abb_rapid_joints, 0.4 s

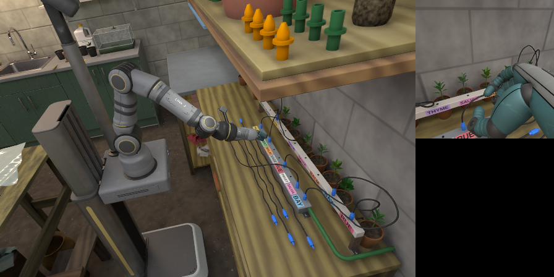R joints 2 10 -26 120 -69 -27 115, 549 -127 236, 57 48 -67, 72 -69 12, 10, tips 14 23 91, 14 56 91, 5 36 62. Torso joints 573. Base. Camera 316 -849 814, 5 80 -60, 98 -16 -13
MoveAbsJ [2.3,9.7,-25.8,119.8,-69.4,-26.6,114.5], vmax, fine, tool0;
g_MoveTo 10.4;
Set_thumb [14.5,23.0,90.6];
Set_index [14.4,55.8,91.4];
Set_middle [5.3,36.3,62.1];
Set_torso [573.4];
Set_base [0.0,0.0,0.0];

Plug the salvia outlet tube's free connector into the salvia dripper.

MoveAbsJ [-21.0,15.6,-45.2,117.1,-81.7,-37.2,122.7], vmax, fine, tool0;
g_MoveTo 10.3;
Set_thumb [14.4,23.2,90.5];
Set_index [15.0,55.1,90.9];
Set_middle [5.2,36.6,61.7];
Set_base [0.0,0.2,0.0];
